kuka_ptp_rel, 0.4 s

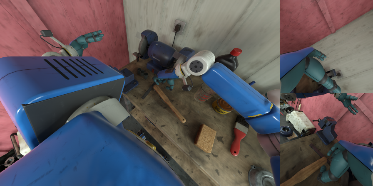R joints 71 16 -61 97 81 -68 -15, 404 191 966, 2 -3 -100, -21 98 -3, 25, tips 16 19 106, 16 74 107, 6 44 75. L joints -32 17 74 139 90 -53 81, 287 518 1160, 90 -41 15, -44 -87 24, 96, tips 15 12 123, 21 -106 124, 4 -106 125. Torso joints 603. Base. Head 46 57. Camera 100 53 1381, 38 39 -84, 72 -69 0

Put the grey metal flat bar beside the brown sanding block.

R: PTP_REL {A1 0.04, A2 -5.35, A3 -2.21, A4 -2.24, A5 -4.22, A6 2.73, A7 4.48}
R: GRIP(22.3)
R: SET_thumb({thumb_x 0.2, thumb_y 3.5, thumb_z -0.7})
R: SET_index({index_x 0.2, index_y -2.1, index_z -0.5})
R: SET_middle({middle_x 0.0, middle_y 0.0, middle_z -1.1})
L: PTP_REL {A1 0.01, A2 0.02, A3 0.00, A4 -0.12, A5 0.07, A6 -0.01, A7 -0.09}
